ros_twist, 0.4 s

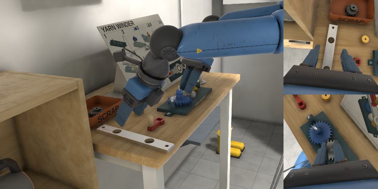R 457 60 45, 24 48 -84, 90 -43 1, 20. L 478 365 68, 55 -5 -83, -9 -100 0, 60. Base. Camera 79 903 357, 52 -79 -33, -85 -53 -8

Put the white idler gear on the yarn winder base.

right_twist: {linear: {x: 0.000, y: 0.000, z: 0.001}, angular: {x: 0.00, y: 0.00, z: 0.01}}
right_gripper: {position: 0.037}
left_twist: {linear: {x: 0.000, y: 0.000, z: 0.000}, angular: {x: 0.00, y: 0.00, z: 0.00}}
left_gripper: {position: 0.060}
cmd_vel: {linear: {x: 0.000, y: 0.000}, angular: {z: 0.000}}
